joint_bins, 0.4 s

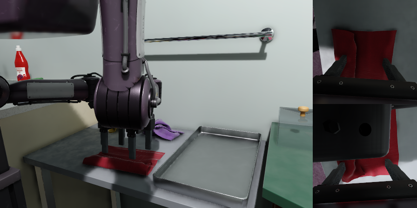R joints -4 -3 -19 89 -30 -93 -40, 360 -51 761, -12 1 -99, 99 0 -12, 94. L joints -5 -2 -20 90 -25 -93 -46, 360 61 761, -12 1 -99, 99 -1 -12, 85. Torso joints 811. Base. Camera -257 -432 1104, 86 44 -25, 44 -90 -4

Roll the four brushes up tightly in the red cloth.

110 144 112 154 130 135 141 180 109 145 113 154 130 137 141 184 128 128 128 128
